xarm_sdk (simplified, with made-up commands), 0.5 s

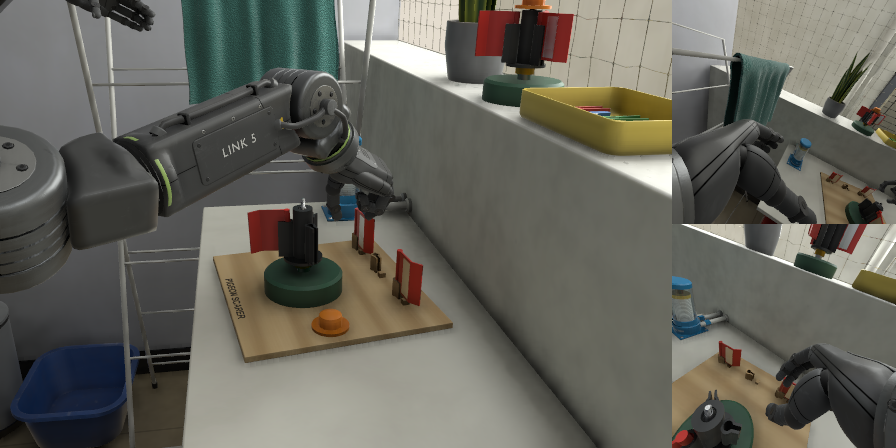R 651 -212 991, 1 39 -92, 100 -2 1, 29, tips 13 19 104, 20 60 105, 6 60 105, -8 34 55, -18 32 49. L 431 265 1209, 36 -78 -51, -89 -44 5, 81, tips 13 10 103, 18 -89 104, 3 -89 105, -11 -90 102, -24 -88 86. Base. Camera 354 -866 1257, 36 86 -37, 92 -38 1
right.set_servo_cartesian([651.4, -212.4, 990.7, 179.7, -22.8, 89.0])
right.set_gripper_position(303)
right.move_thumb(12.6, 18.7, 104.1)
right.move_index(20.0, 59.9, 105.0)
right.move_middle(5.7, 60.1, 104.7)
right.move_ring(-8.3, 33.8, 55.4)
right.move_little(-18.3, 32.5, 49.5)
left.set_servo_cartesian([430.8, 265.4, 1208.7, 174.1, -59.1, -58.6])
left.set_gripper_position(850)
left.move_thumb(12.6, 10.3, 103.3)
left.move_index(17.8, -89.0, 104.3)
left.move_middle(3.3, -89.5, 105.3)
left.move_ring(-10.6, -90.1, 102.1)
left.move_little(-23.7, -87.9, 85.8)
base.move(0.0, 0.0, 0.0)

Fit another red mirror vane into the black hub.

right.set_servo_cartesian([718.9, -247.4, 949.5, 177.1, -22.7, 86.3])
right.move_thumb(12.3, 18.4, 104.4)
right.move_ring(-8.3, 33.9, 54.6)
right.move_little(-18.2, 32.5, 49.6)
left.set_servo_cartesian([430.6, 265.5, 1208.7, 174.2, -59.1, -58.7])
